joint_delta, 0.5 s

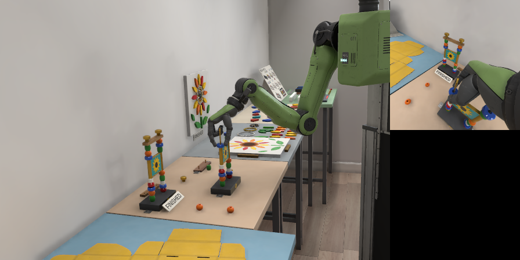R joints 17 -1 113 -89 33, 565 -133 184, 15 34 -93, 90 -44 -2, 12, tips 16 27 125, 15 65 125, 7 43 67, -10 41 60. Torso joints 773. Base. Camera 1132 1142 554, -34 -91 -22, -93 36 -6

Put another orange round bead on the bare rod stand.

R536565571406613509t500494500i500508500m500498503r500499504 B500500500
